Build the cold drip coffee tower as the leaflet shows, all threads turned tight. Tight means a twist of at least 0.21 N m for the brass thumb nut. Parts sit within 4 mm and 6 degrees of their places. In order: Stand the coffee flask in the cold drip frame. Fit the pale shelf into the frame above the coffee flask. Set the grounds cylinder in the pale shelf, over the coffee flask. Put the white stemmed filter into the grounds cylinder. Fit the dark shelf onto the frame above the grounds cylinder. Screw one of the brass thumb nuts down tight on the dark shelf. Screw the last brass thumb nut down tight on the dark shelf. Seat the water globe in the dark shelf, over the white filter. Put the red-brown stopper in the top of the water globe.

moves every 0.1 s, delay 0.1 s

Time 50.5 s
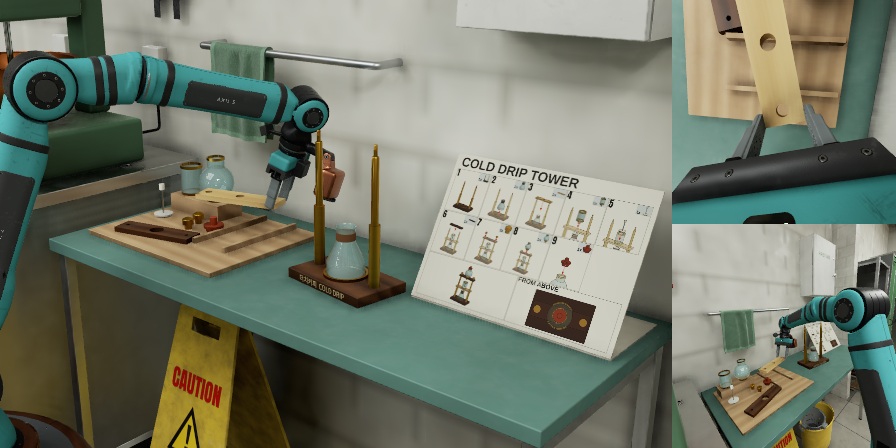C518 R467644729469594512536500593053

R473461461499452501500
R479460463499451501500
R484459466499451500500
R491457468500451500500
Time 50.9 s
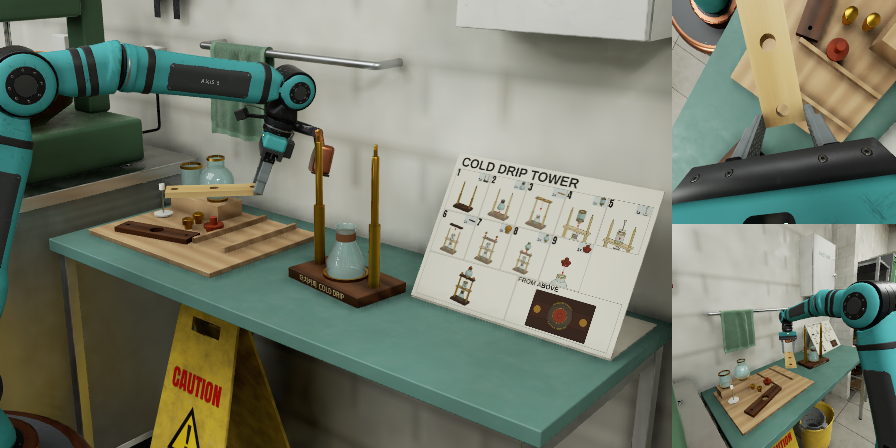C518 R458632717467594494481500598053

R497456471500452500500
R504456474499452500500
R509456476499452500500
R515455479499452500500
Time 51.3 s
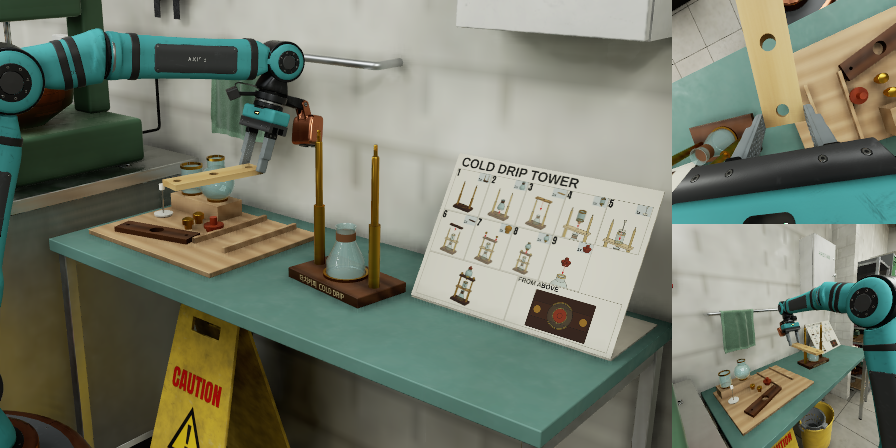C518 R458618707476594477432500573053

R518455481500452500500
R522456482500452500500
R525458483500451500500
R530462483499451500500
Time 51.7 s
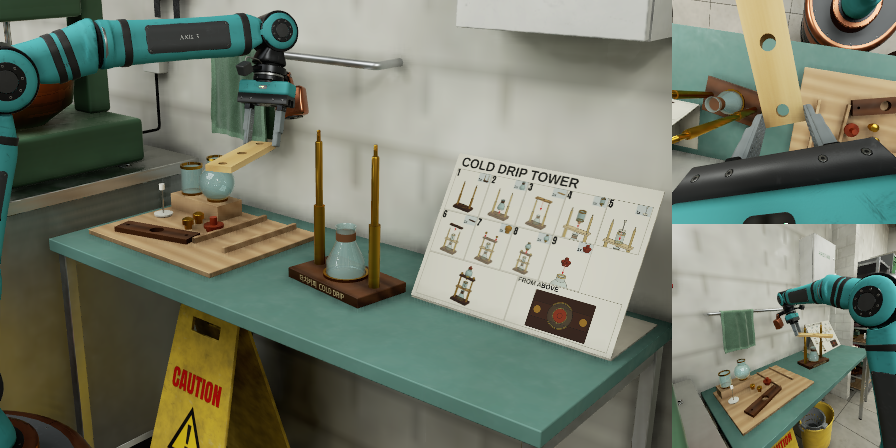C518 R465604701492594468403500526053

R534466483499452500500
R540472484499453499500
R545479485500455499500
R545487486500461499500
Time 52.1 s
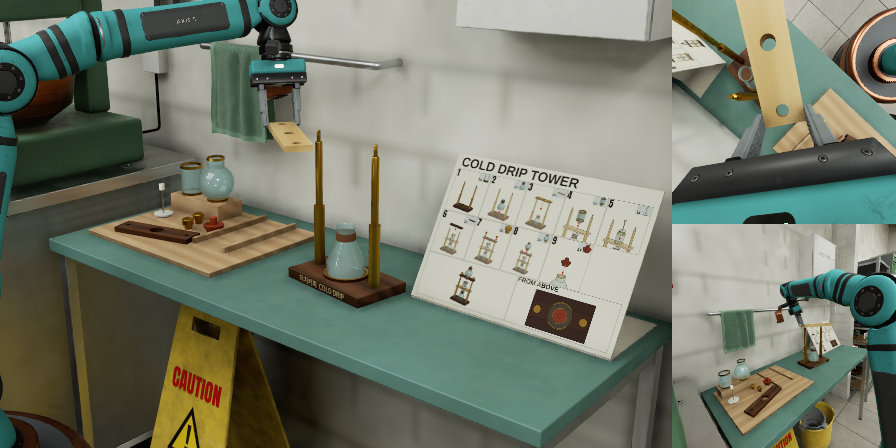C518 R477593696510594468404500471053

R542493489500467499500
R532497491499477499500
R522498495499484499500
R512498497
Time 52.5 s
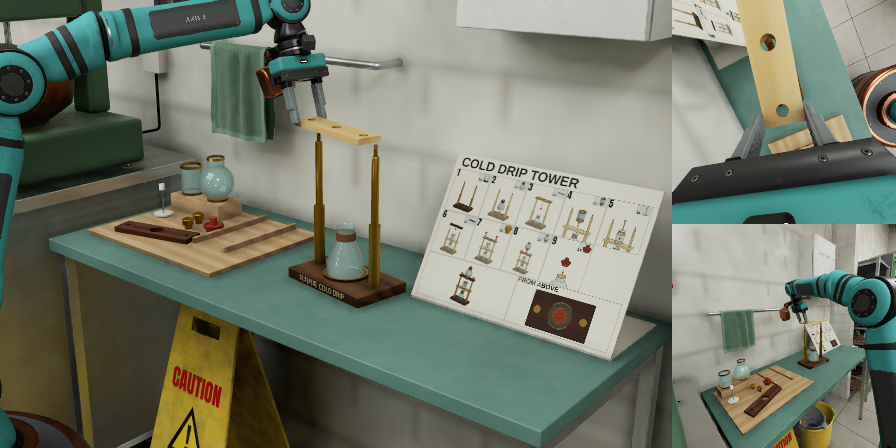C518 R490591692521594474421501438053

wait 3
R498499500
hold
R498500500
R499503500
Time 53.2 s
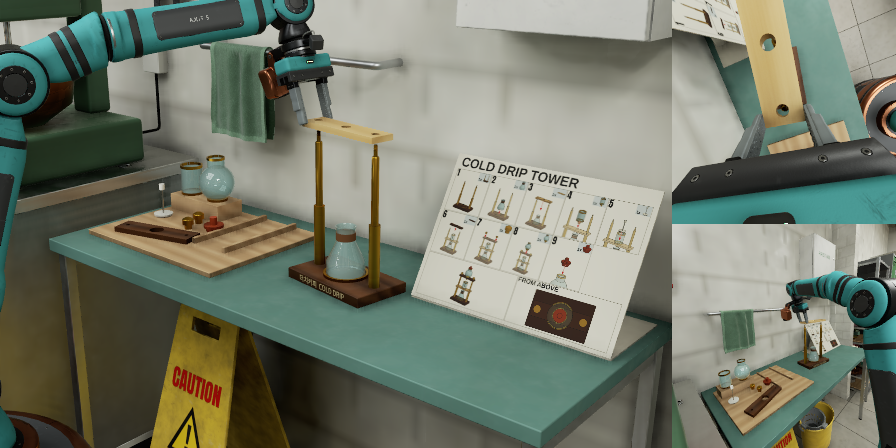C518 R492591692523594475424501435053

R499508500
R499514500
R498517500
R498518500
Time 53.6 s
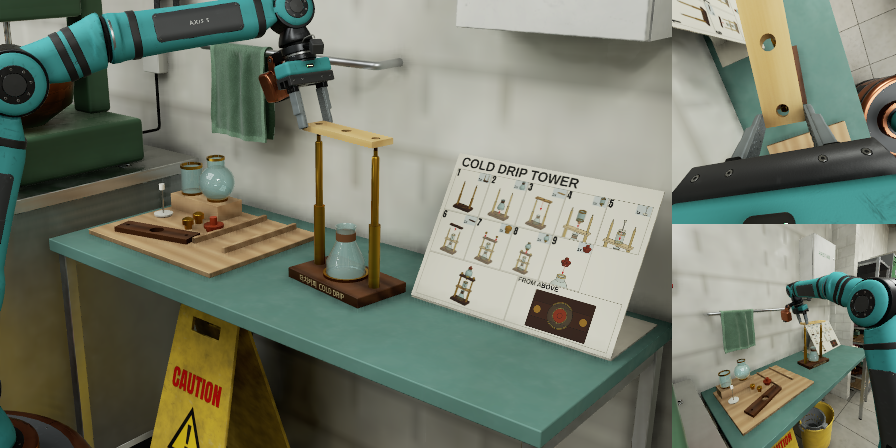C518 R493594692523594475424501435053

R498516500
R499513500
R499508500
hold
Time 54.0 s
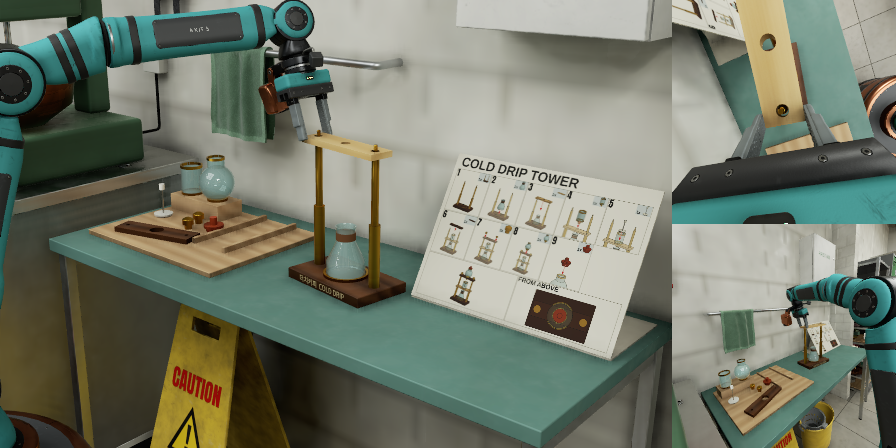C518 R492600692523594475424501435053

hold
hold
R499503500
R499509500
R499520500
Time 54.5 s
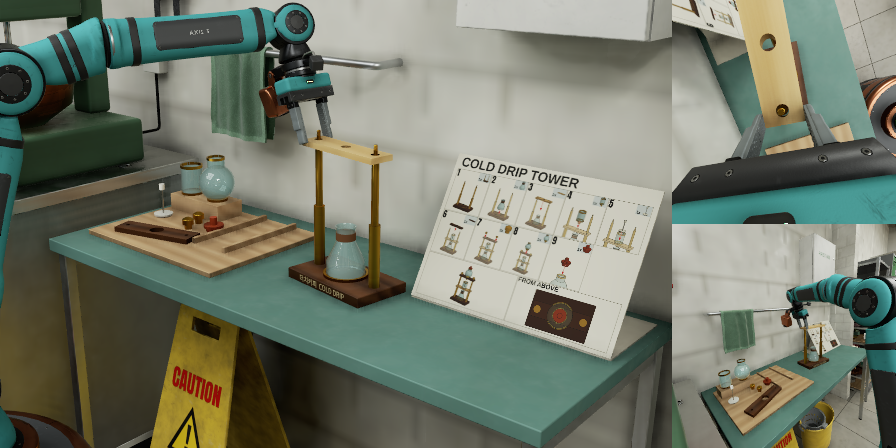C518 R492601692523594475424501435053

R498530500
R498540500
R498546500
R499548500
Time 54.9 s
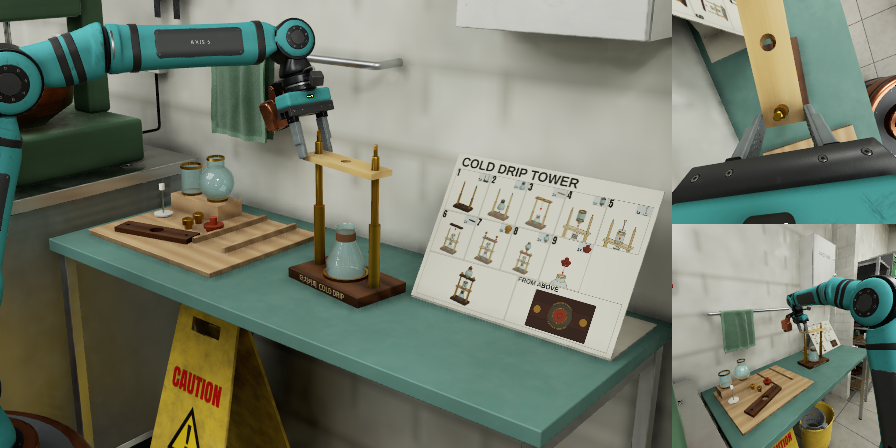C518 R492610692523594475424501435053

R499546500
R499539500
R498532500
R498522500
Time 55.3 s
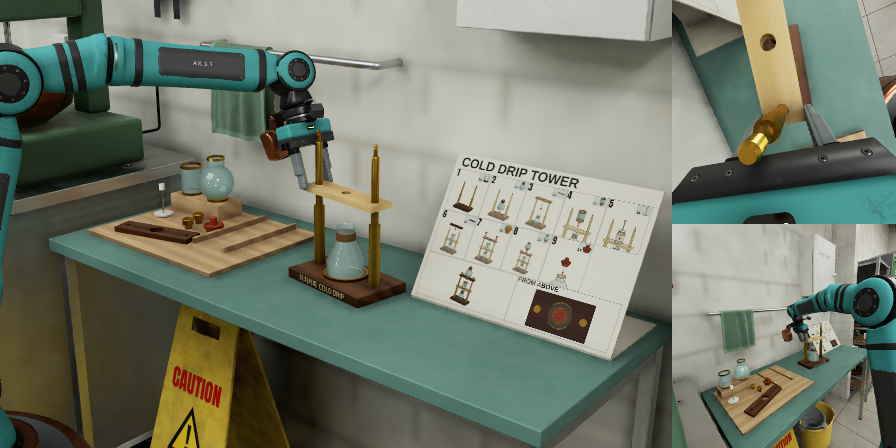C518 R492626692523594475424501435053

R498515500
R499507500
hold
hold
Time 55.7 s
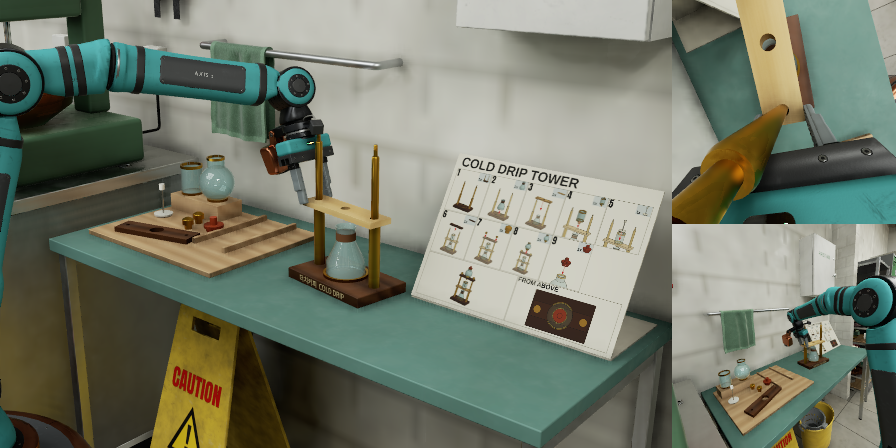C518 R492633692523594475424501435053

R499499500500499500514
hold
hold
hold
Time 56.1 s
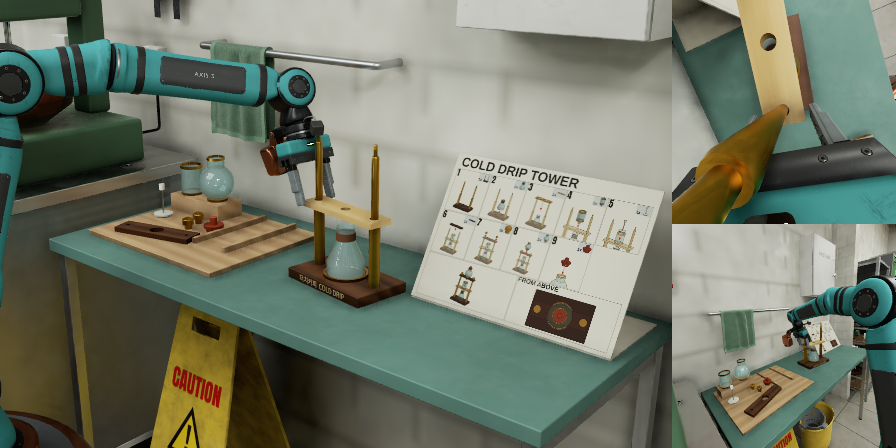C518 R492633692523594475425501434067

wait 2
R497492502
R495484504
R491470508
R485461510
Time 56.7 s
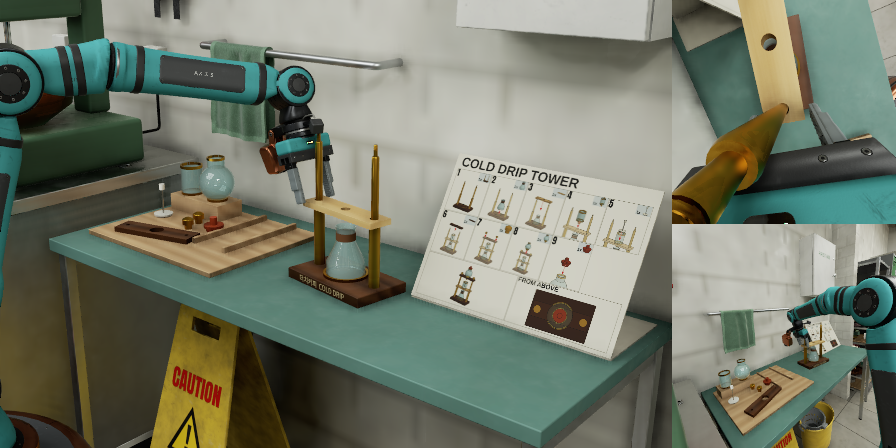C518 R492631692523594475425501434067

R472459509
R459464507
R443477504501501500500
R432489504502503501500
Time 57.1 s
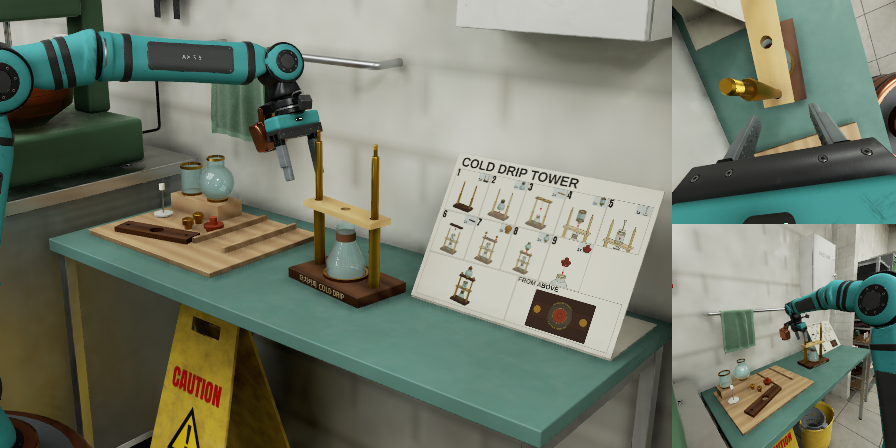C518 R485619695523594475425501434067

R427499514506510504500
R426505528510516508500
R431510545516523511500
R437513558520528512500
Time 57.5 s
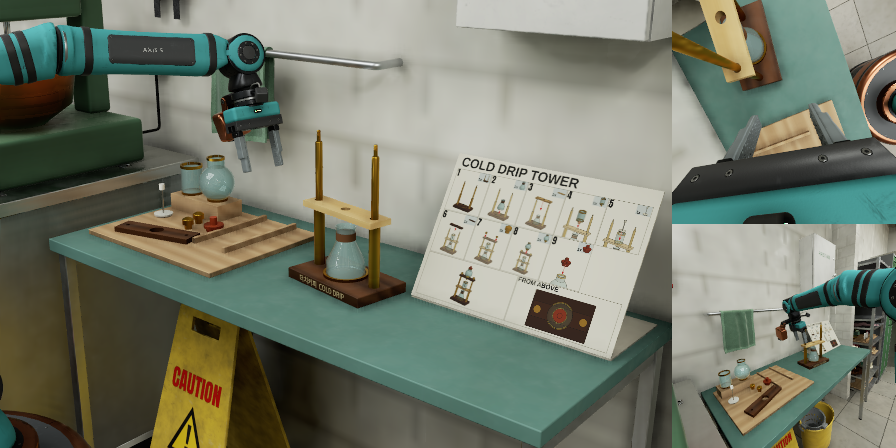C518 R462617699518596478419502441067

R443514567524532511500
R448514572526534510500
R453513575528535507500
R456513576529535505500
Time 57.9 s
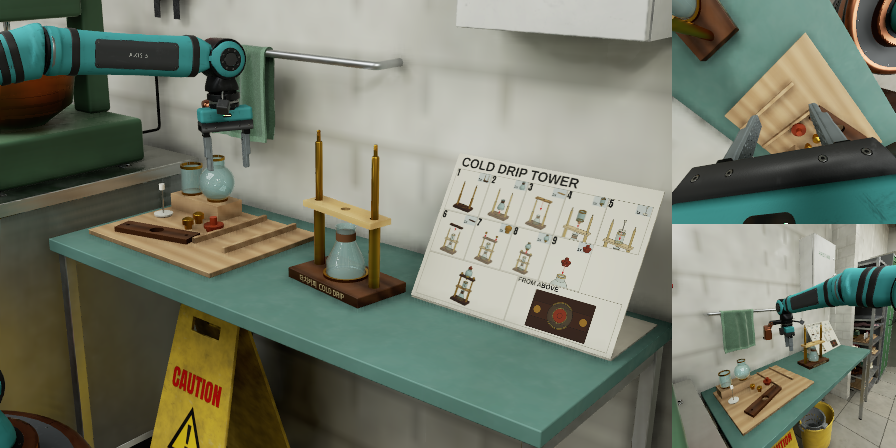C518 R442622719502600499404502471067

R458512577530536501500
R460511577531536499500
R461511576530536495500
R464510573529535493500
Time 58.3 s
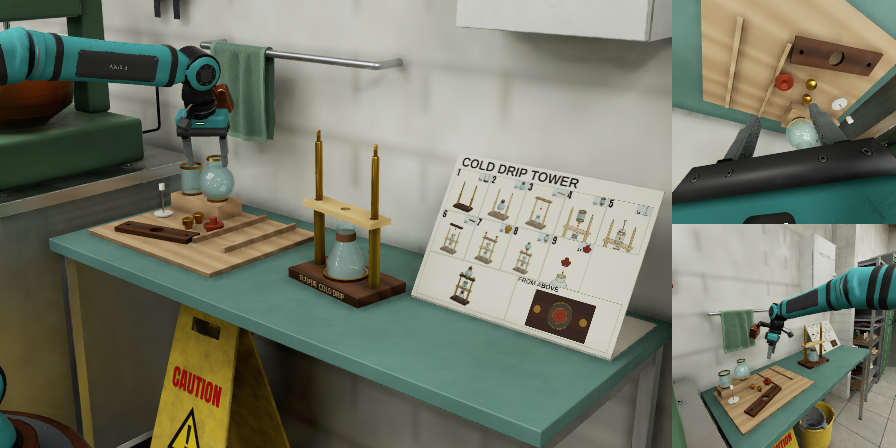C518 R428627744505595529401502512067

R468509565525531491500
R473506556522527490500
R476505549519523490500
R479504543516521490500
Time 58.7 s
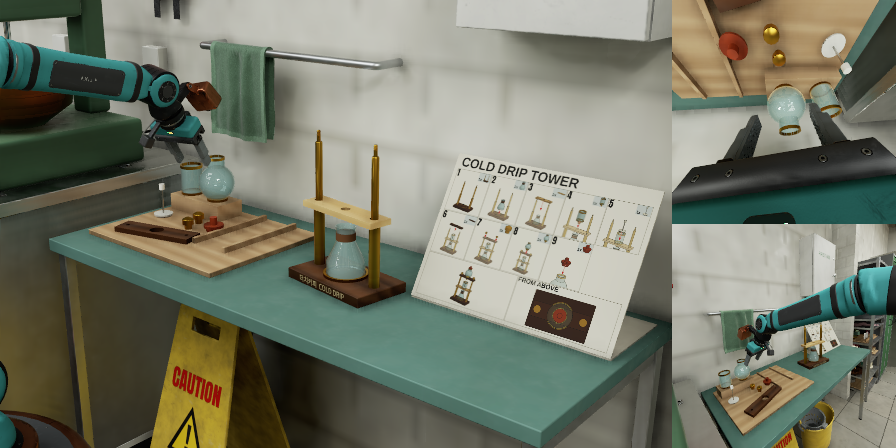C518 R417630766528583549412501548067

R481504538514518491500
R482503534512516491500
R483503532511515491500
R483502531510516491500
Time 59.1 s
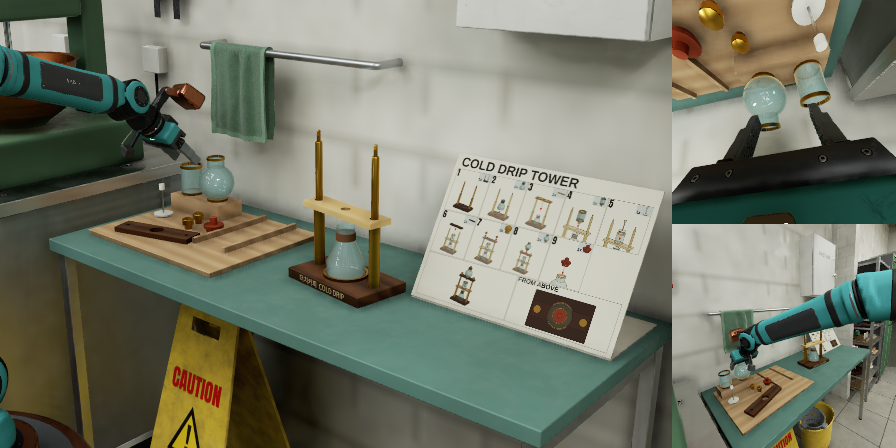C518 R410632779548570553425501567067

R484503531509516490500
R485502528508515490500
R488501523507512492500
R492500516505509494500
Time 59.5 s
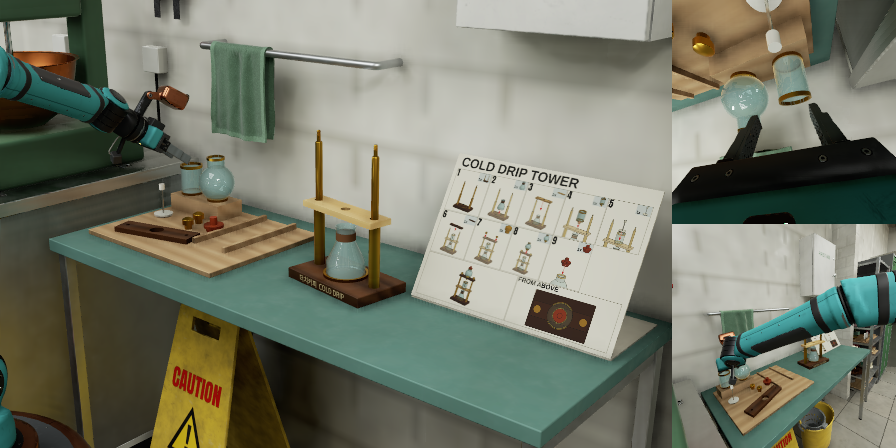C518 R405634789564559549439501579067

R496498508
hold
R499498499
R499498498501500500500
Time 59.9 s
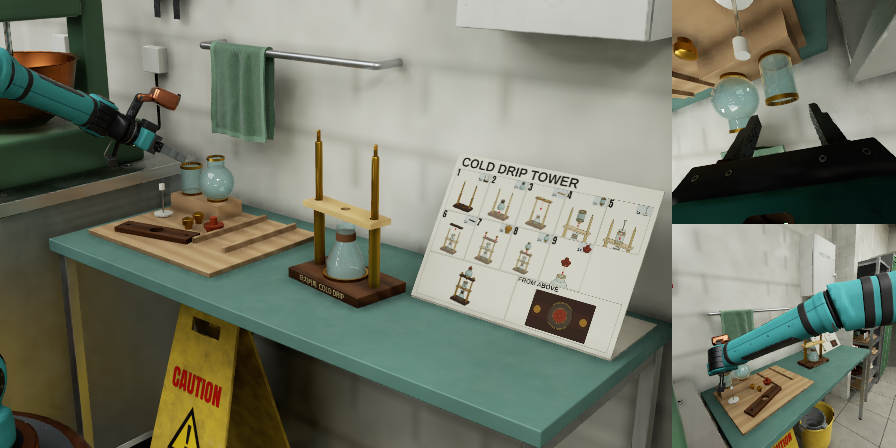C518 R403634794571553546445500583067

hold
hold
R503502500
R507506502
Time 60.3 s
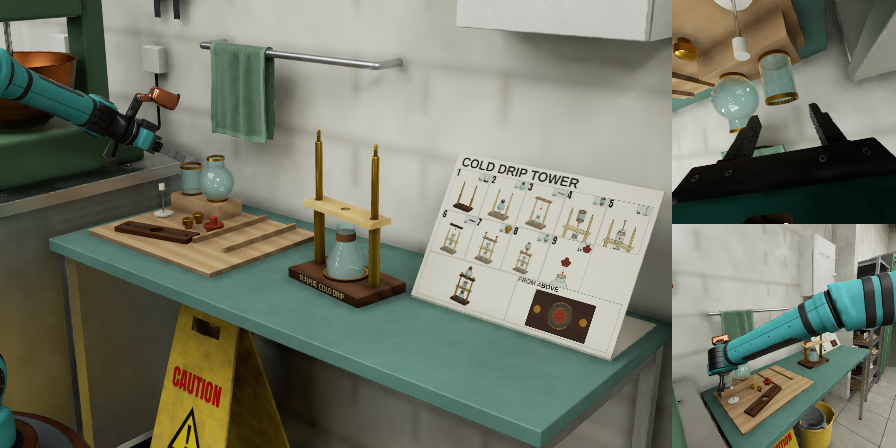C518 R403634794571553547445500583067

R514513506
R519519510
R521522512
R520522511
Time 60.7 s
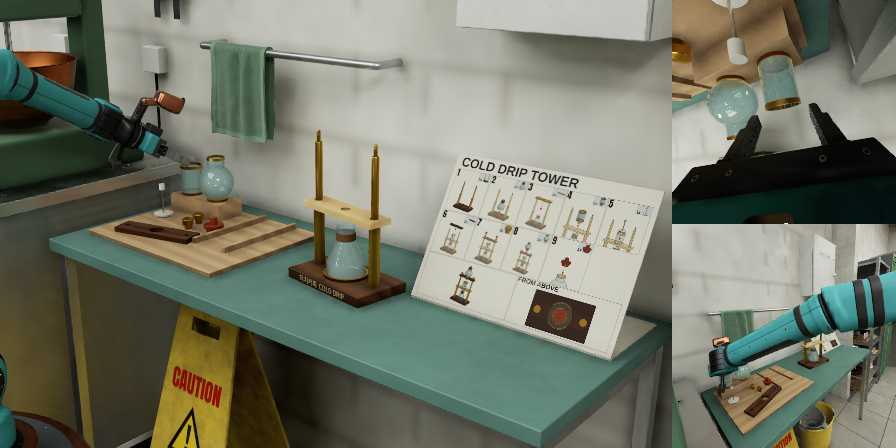C518 R406637796571553547445500583067

R515516508
R510511505
hold
hold
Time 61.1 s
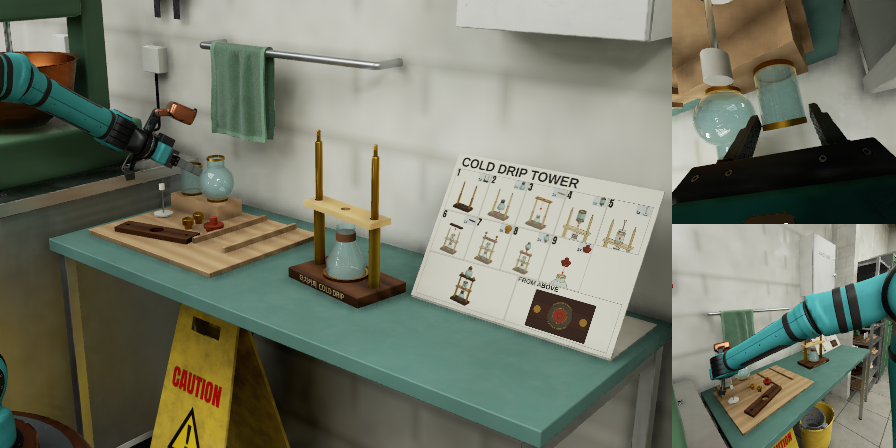C518 R412644799571553547445500583067

hold
R500499499500500500460
R500499499500500500460
R500499499500500500460
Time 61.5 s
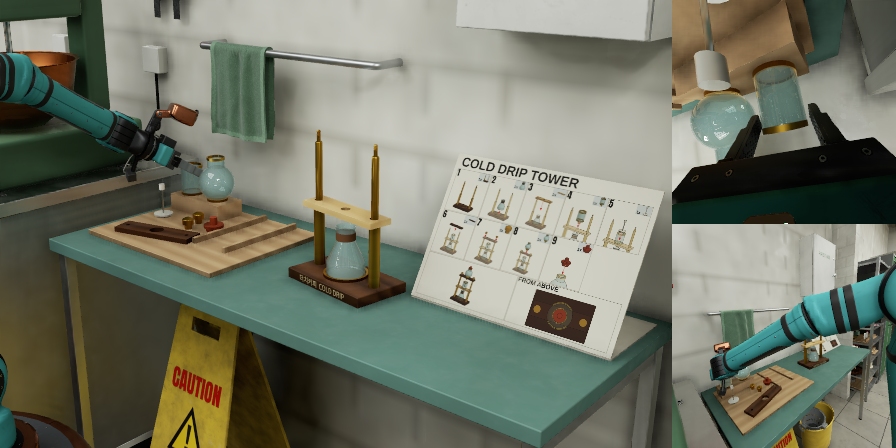C518 R412645799571553547445500583055

R500499499500500500490
R500498499500500500490
R500493499500500500490
R500486499
R500476499
